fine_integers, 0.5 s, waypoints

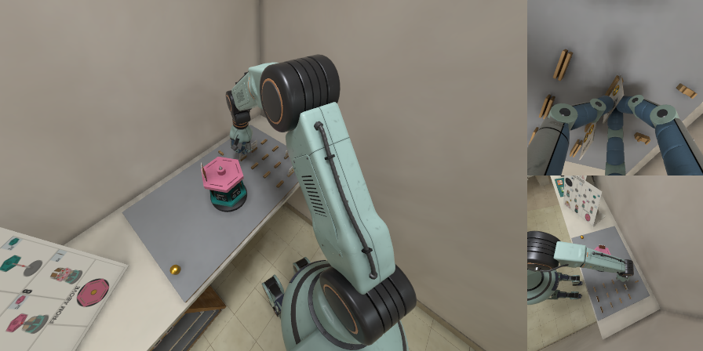R 583 -1 920, 8 3 -100, 93 35 8, 3, tips 0 -11 147, 8 5 147, -7 5 148. Base. Camera 38 176 1498, 52 -27 -81, -46 -89 0
58327,-95,92044,17669,25360,1030,340,0,-1076,14688,828,517,14676,-723,464,14768,0,0,0

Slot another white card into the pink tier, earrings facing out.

56890,1038,97871,17767,25281,1060,0,0,-385,14299,-57,-106,14139,376,-235,14152,-13,38,-1
